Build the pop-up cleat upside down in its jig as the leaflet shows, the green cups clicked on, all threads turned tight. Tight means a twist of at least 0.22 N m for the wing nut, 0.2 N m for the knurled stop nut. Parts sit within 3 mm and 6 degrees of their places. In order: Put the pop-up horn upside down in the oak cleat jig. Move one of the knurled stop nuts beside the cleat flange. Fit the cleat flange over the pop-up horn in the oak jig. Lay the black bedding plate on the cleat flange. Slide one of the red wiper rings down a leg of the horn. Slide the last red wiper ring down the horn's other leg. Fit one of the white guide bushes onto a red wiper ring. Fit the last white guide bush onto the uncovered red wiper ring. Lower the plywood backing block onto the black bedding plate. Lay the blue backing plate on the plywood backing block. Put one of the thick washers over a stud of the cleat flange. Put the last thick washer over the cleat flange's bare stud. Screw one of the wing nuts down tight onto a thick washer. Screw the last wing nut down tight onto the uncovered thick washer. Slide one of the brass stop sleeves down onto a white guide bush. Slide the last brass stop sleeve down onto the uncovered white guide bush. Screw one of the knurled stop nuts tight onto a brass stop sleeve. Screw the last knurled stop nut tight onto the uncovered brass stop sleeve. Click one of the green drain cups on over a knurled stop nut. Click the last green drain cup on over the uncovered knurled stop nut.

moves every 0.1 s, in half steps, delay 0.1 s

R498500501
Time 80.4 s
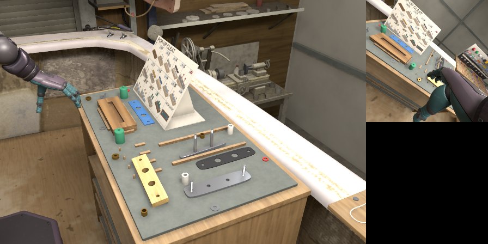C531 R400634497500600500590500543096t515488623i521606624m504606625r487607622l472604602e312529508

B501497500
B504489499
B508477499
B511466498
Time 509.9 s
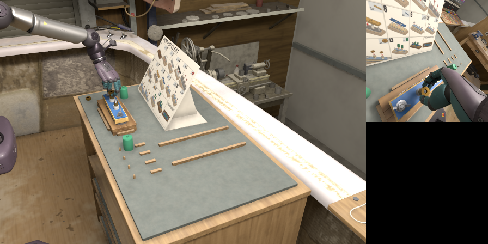C531 R424666588488598513571518432019t516529625i524563625m506564625r489543556l478541551e343575548

R495498494498616501500
R495498494498582501500
hold
hold
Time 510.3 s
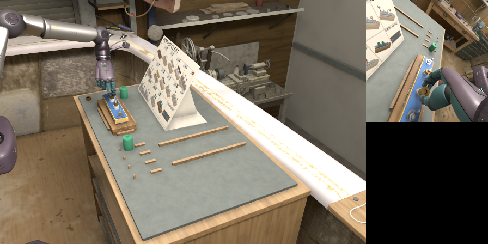C531 R424666588497599517520517403019t516529625i524563625m506564625r489543556l478541551e348585556

hold
hold
hold
R499498496501496502500t501510498i499496499m500497499
R502498496501490502500t500503500i500499500m500499500
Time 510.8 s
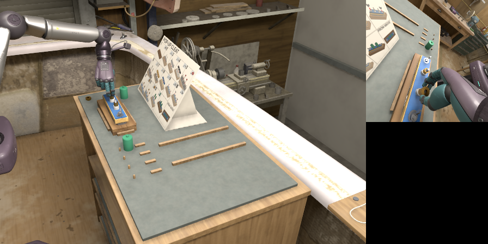C531 R424666588498599517515517402019t516529625i524563625m506564625r489543556l478541551e349586557

R502498496501480502500t500499500i500501500m500501500
R500498497502468499500t500497500i500503500m500504500
R500498497502446499500t500497500i500504500m500504500
R502498499502422499500t500498499
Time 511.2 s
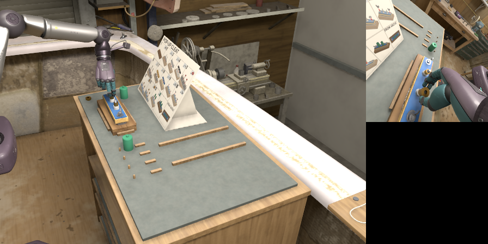C531 R424666588495598517525517405025t516526625i524565625m506566625r489543556l478541551e348585556

R503498500500392500500i500502500
R503498500500368500500r500500501
R501498502500350500500r500499501l500499501
R500498503500342500500r500499502
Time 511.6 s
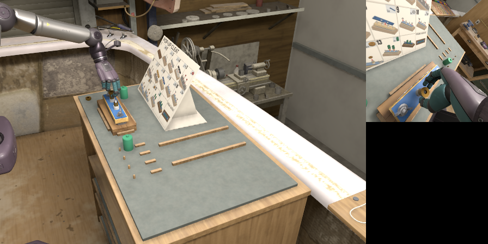C531 R424666588486598512573518434029t516524624i524568625m506568625r490542556l478541551e344577550

R500498503502340499500t499500500r501497503l501497503
R498498504502342499500r500499506l501499505
R497496502503346498500i500501500m500501500
R497494502503352498500r500499503l501500503
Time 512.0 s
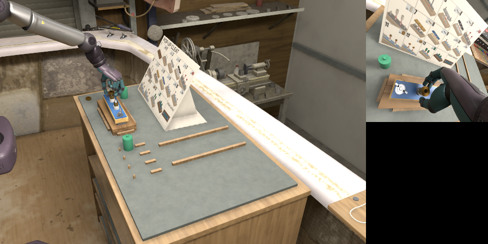C531 R424667588481598497597519512029t515524624i524568625m506568625r490540561l478539556e348566536

R497494502503358498500r500500502
R498492501503360498500r500500502l500500502
R498494501504358499500r500500502l500500502
R497492500504352499500r500500502
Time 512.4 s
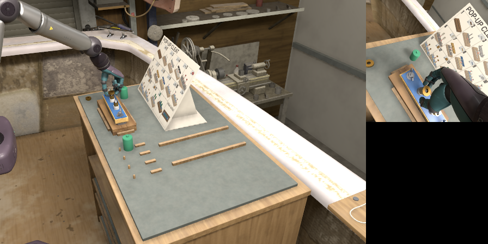C531 R424667589489598484561519577030t515524624i524569625m506569625r490540564l478539558e363562521

R496492501504346502500
R494492499504342502500
R496494498505340504500e611576478
R496494495504340505500
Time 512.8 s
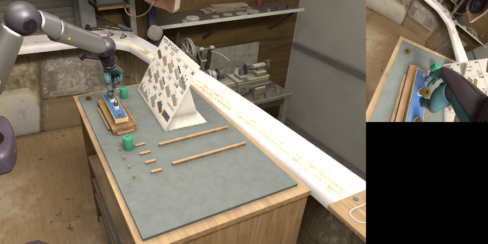C531 R423667589504598481485520597030t515524624i524569625m506569625r490540566l478539559e382568509

R497496492502340503500
R497496492502340503500
R498498491500340503500
R498498491500340503500
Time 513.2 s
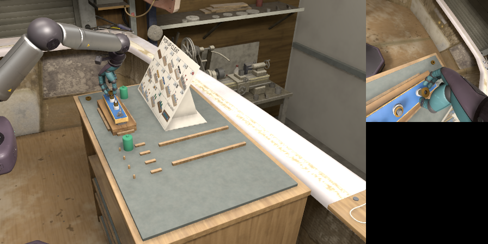C531 R423666589516598491416518551030t515524624i524569625m506569625r490540566l478539559e395580511

R500500490498352501500
R500498493498376501500
R500498493498410501500
R499498496498446501500
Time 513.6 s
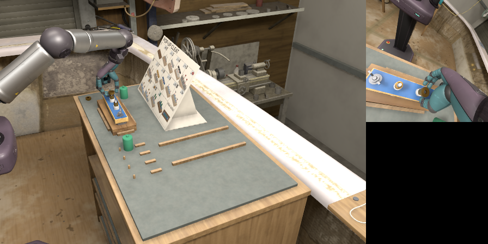C531 R424666588517598505404518478030t515524624i524569625m506569625r490540566l478539559e399590520

R499498496
hold
hold
hold
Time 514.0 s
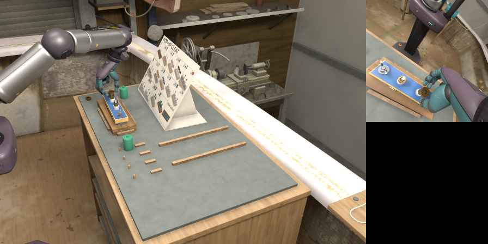C531 R424666588516598507409517462030t515524624i524569625m506569625r490540566l478539559e399592523

Rt500504500i500495500m500495500
R498500497500502500500
R498500497500506500500t500504500i500495500m500495500
R498500497500512500500t500499500i500495500m500495500
R498500497500532500500i500495500m500495500
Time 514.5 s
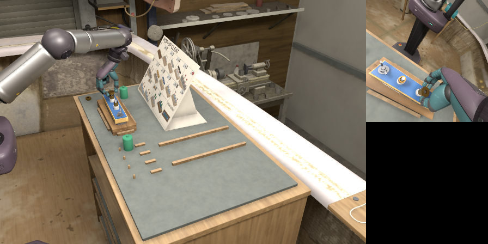C531 R423666588516598507409517463023t515526624i524564625m506564625r490540566l478539559e399592523

R499498498500554500500i500494500m500501500
R500498500500588500500t500505499i500499499m500499499
R501498502500618500500t501510498i499499499m500497498r500501499l501500499
R500498503500638500500t501510498i499498499m500494498r500500497l501500497
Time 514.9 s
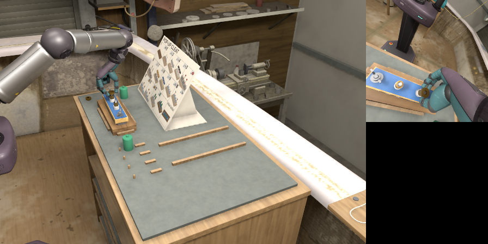C531 R423666588517598502403517485022t515525624i524560626m506563626r490540566l478539559e400590520

R500498503502646499500t501508499i499497499
R501498502502650499500i499496499m500493498r500500497l501500497
R503498500502650499500t501510498r500500497l501501497
R504498499503652500500t501511497i499496498r500500497
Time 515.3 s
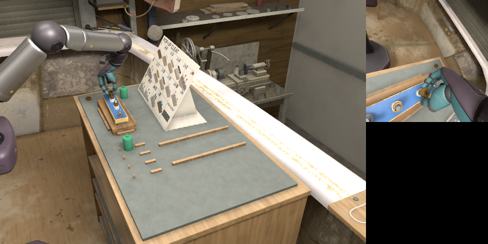C531 R423667589515598489419518556020t515527624i524560625m506563625r490540563l479539556e396581511

R506498498503652500500m499493497r500500497l500500498
R505498496502652499500t502511497i499496499r500501497l500500498
R505498494502650499500l500500498
R505498494502646499500
